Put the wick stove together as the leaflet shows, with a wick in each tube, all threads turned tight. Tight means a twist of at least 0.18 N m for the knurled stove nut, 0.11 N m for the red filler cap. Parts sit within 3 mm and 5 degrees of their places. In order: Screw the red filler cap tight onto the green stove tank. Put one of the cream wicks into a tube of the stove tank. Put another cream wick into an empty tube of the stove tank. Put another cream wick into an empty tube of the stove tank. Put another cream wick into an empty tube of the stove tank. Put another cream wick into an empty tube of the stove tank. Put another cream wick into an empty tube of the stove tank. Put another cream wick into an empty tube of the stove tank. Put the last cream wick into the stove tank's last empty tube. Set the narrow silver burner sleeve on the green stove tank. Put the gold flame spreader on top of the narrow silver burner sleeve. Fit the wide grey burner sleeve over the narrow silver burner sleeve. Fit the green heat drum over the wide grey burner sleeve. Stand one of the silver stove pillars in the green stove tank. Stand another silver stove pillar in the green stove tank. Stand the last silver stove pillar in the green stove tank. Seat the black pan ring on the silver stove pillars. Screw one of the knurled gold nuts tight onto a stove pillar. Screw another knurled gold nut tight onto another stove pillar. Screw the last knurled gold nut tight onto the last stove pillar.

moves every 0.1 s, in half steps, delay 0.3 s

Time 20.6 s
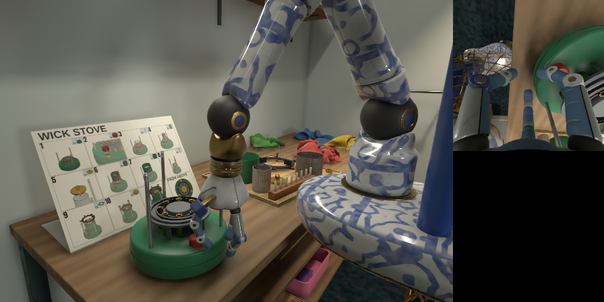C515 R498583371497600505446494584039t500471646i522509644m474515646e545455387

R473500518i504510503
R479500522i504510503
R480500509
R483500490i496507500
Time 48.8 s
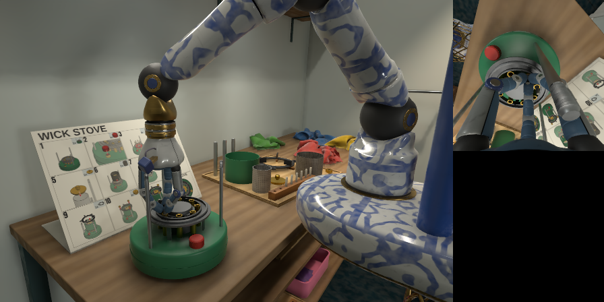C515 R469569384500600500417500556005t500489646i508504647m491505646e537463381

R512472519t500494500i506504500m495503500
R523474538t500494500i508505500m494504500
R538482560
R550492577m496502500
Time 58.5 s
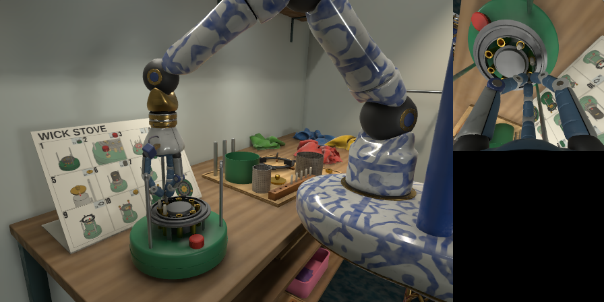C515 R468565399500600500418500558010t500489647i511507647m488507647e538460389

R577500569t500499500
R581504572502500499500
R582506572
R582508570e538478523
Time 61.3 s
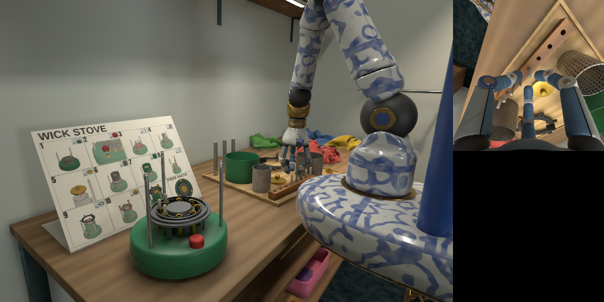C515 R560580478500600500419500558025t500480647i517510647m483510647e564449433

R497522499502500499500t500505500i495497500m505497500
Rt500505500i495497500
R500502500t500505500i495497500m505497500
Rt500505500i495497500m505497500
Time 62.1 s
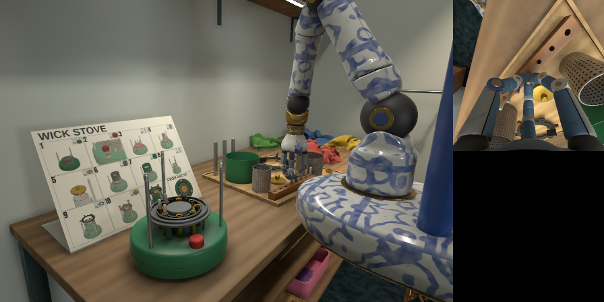C515 R560585478500600501419500558005t500490647i509505648m490505648e561452437

R500476500
R502464499t500505497m507497496
R497458497i493496496
R481458491
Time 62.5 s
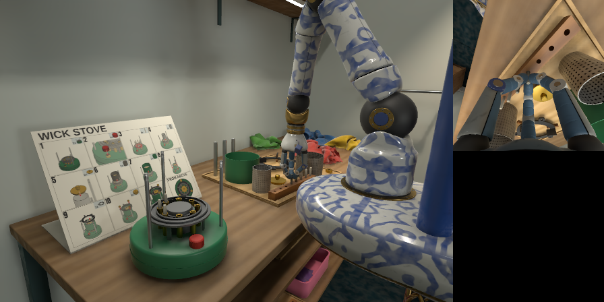C515 R560583478500600501419500558003t500491647i508505647m491505646e562451435

R461460480
R438464466
R422466455
R415470449
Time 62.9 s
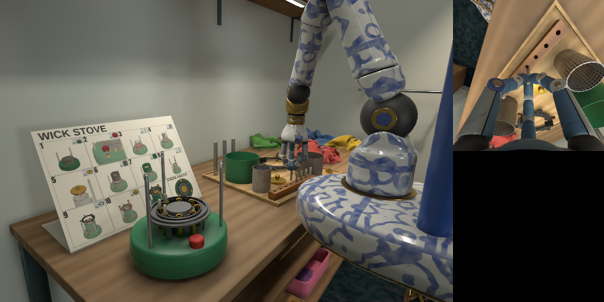C515 R557575477500600501419499558003t500491646i508505647m491505646e565447426

R411474444498500501500
R410474442
R414476441
R416478436
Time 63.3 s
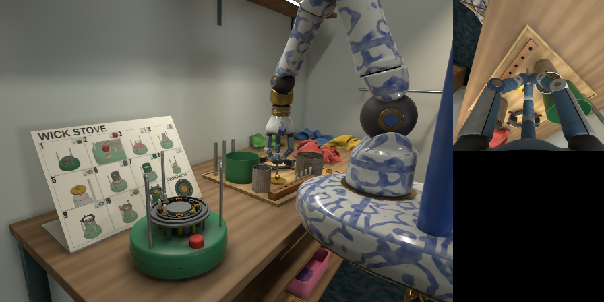C515 R540568467501600501419500558003t500491646i508505647m491505646e565445417

R419478432
R422478429
R423480426e483504470
R429482424e480506469
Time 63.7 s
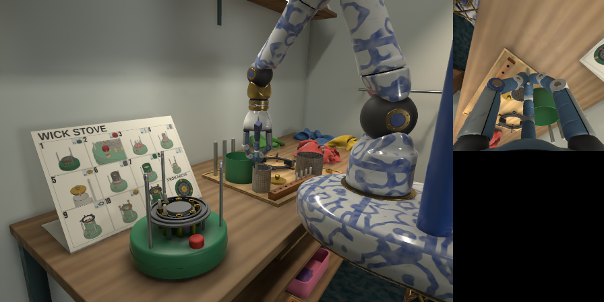C515 R521563454501600501419500558003t500491646i508505647m491505646e563444411

R433482420e484506472
R438482415496500502500e486506473
R441482412
R445484410
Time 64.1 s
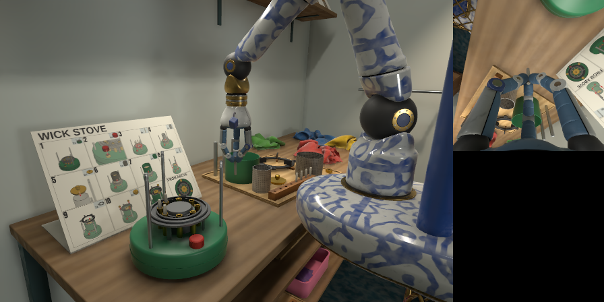C515 R505558438501600502419500558003t500491646i508505647m491505646e560445404

R448486407
R453488405
R458490405
R459494402
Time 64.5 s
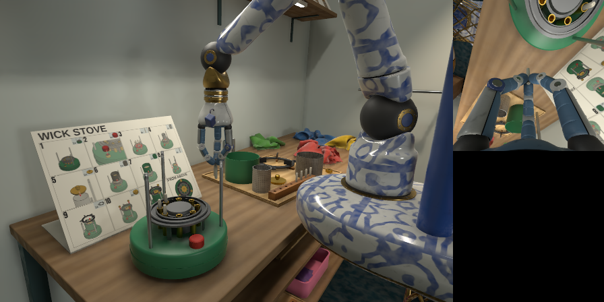C515 R492555418500600501419500558003t500491646i508505647m491505646e556447397

R461500403
R466508408
R471518421m506496497
R481524449
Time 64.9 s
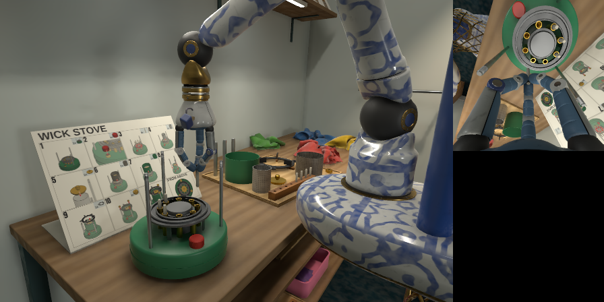C515 R482553397500600501419500558003t500491646i508505647m491505646e552450390

R492526475
R497518493
hold
hold
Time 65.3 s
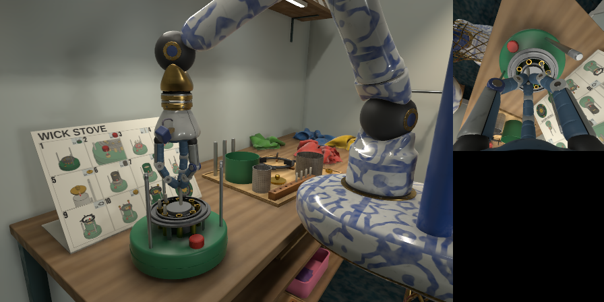C515 R477557383500600501419500558003t500491646i507505647m491505647e547454385

hold
hold
R502508499
R501516497
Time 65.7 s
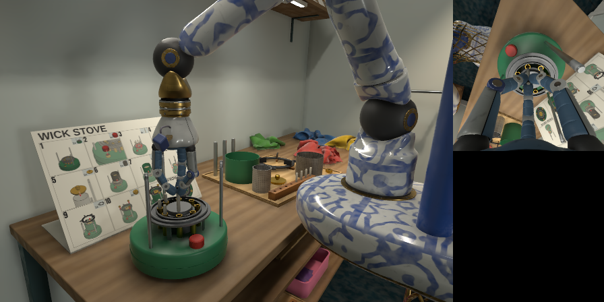C515 R477559383500600501419500558003t500491646i507505647m491505647e547455385

R501520497
R502520499e492508491
R500524500e491510489
R500528500
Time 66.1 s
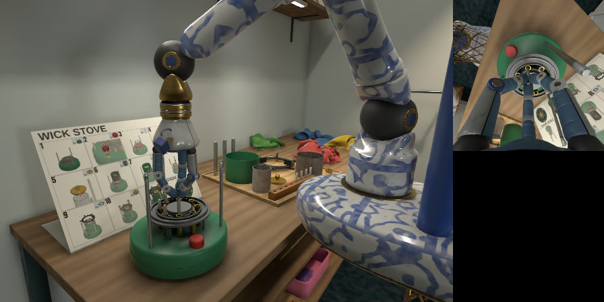C515 R477561382500600501419500558003t500491646i507505647m491505647e546455384

R502528499
R502524499
hold
R500504500
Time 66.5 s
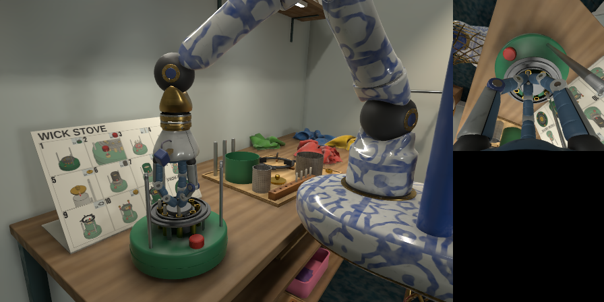C515 R477567382500600501419500558003t500491646i507505647m491505647e543458382

hold
hold
R500498500t500504498i495496497m505498497
Rt500501499i498499499m502499499
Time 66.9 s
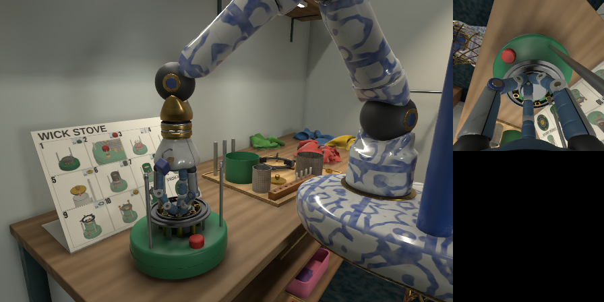C515 R477569382500600501419499558003t500491646i507505647m491505647e543458382

R500496500t500499500i501500500m499500500
R500492500t500499500i501501500m499501500
R500482500t500498500i502501500m498501500
R502474504t500498500i502501500m498501500
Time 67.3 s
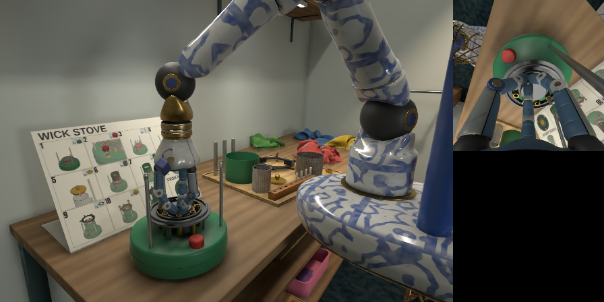C515 R477569382500600501419500558004t500490647i508505647m490505647e543458382

R504472520t500495500i506503500m495503500
R509476542t500492500i508504500m494504500
R514484570
R519490592
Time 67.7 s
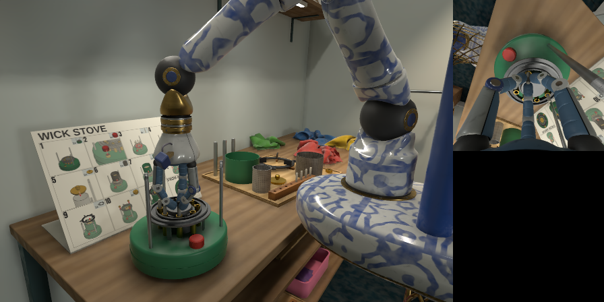C515 R477565383500600501419499558009t500487647i510506647m488506647e545456384

R523496601
R527502604
R530504602
R532506602
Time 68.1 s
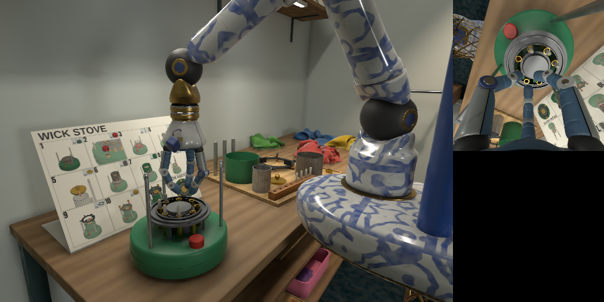C515 R481562399500600500419500558023t500480647i517510647m483510647e548452392

R537508602
R540510600
R547510595
R552510593e506496530
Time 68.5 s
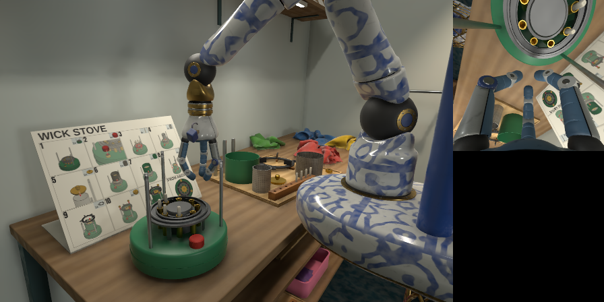C515 R488563421500600500419500558024t500480647i517510647m483510647e549451401

R560512590
R562512585
R569512581
R575512575
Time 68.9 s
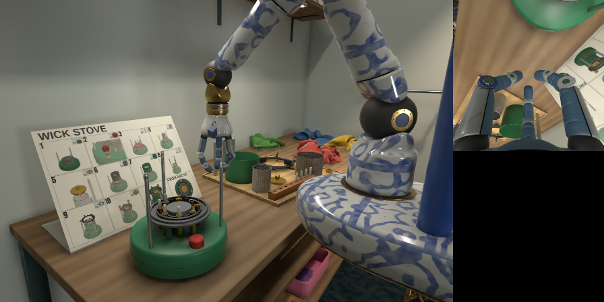C515 R499565442500600499419500558024t500480647i517510647m483510647e551450409

R583514567
R586514566
R588512560
R592510554
